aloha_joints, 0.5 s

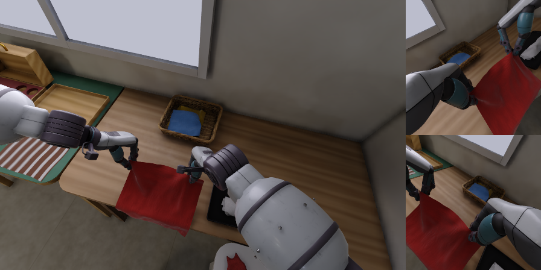R joints 120 47 -101 109 80 -51 42, 698 -69 138, -27 12 -96, 86 47 -18, 0, tips 20 47 154, 30 64 155, 5 60 154. L joints 130 58 -116 124 63 -48 72, 635 146 126, -18 -21 -96, -97 18 15, 0, tips 20 -52 154, 31 -63 155, 6 -61 154. Torso joints 411. Base. Camera 447 -191 777, 54 22 -81, 46 -89 7
[2.266, 1.013, -2.029, 2.159, 1.091, -0.836, 1.253, 0.00, 0.020, -0.052, 0.154, 0.031, -0.063, 0.155, 0.006, -0.061, 0.154, 2.093, 0.815, -1.768, 1.895, 1.396, -0.891, 0.735, 0.00, 0.020, 0.047, 0.154, 0.030, 0.064, 0.155, 0.005, 0.060, 0.154, 0.411, 0.000, 0.000, 0.000]

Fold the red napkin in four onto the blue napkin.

[2.235, 0.985, -2.027, 2.069, 1.063, -0.784, 1.216, 0.00, 0.023, -0.068, 0.148, 0.029, -0.051, 0.150, 0.007, -0.058, 0.153, 2.071, 0.760, -1.779, 1.798, 1.364, -0.827, 0.708, 0.00, 0.022, 0.058, 0.151, 0.029, 0.056, 0.153, 0.006, 0.058, 0.153, 0.409, 0.000, 0.000, 0.000]
